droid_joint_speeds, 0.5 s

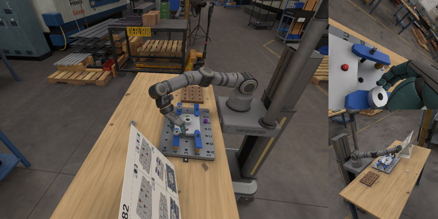R joints -8 76 82 44 -37 95 -89, 429 345 83, -1 1 -100, -81 59 1, 40, tips 13 13 105, 20 65 105, 6 66 106. Torso joints 506. Base. Camera 417 882 633, 10 -78 -61, -99 -13 -1

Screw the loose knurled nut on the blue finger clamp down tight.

[0.00, 0.00, 0.00, 0.00, 0.00, 0.00, 0.00, 0.65, -0.001, 0.012, 0.000, 0.000, -0.013, 0.002, 0.000, -0.018, 0.000, 0.000, 0.000, 0.000, 0.000]
